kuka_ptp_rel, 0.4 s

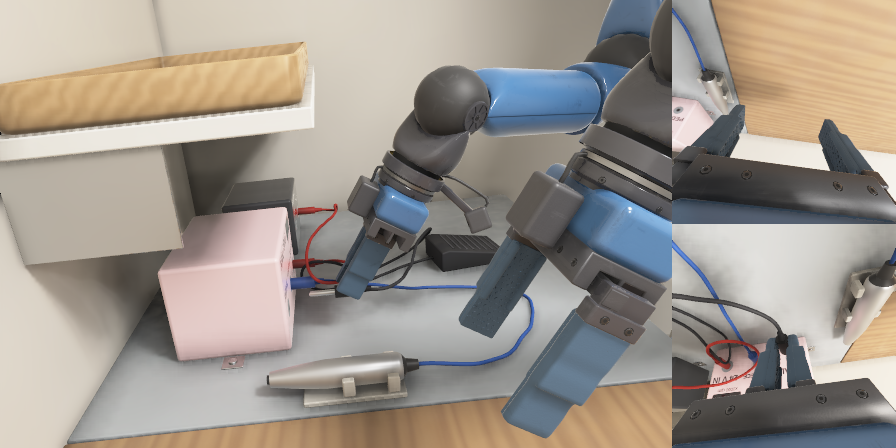R joints -34 26 73 -18 -72 34, 623 65 63, 53 0 -85, -1 100 -1, 13. L joints 17 2 117 9 -88 -15, 530 319 124, 53 0 -85, 0 100 1, 94. Torso joints 690. Camera 626 612 336, 1 -94 -35, -99 2 -10

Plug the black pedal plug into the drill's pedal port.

R: PTP_REL {A1 0.42, A2 2.19, A3 -5.26, A4 -0.14, A5 3.08, A6 0.59}
R: GRIP(0.1)
L: PTP_REL {A1 -0.06, A2 -0.06, A3 0.13, A4 -0.05, A5 -0.03, A6 0.05}
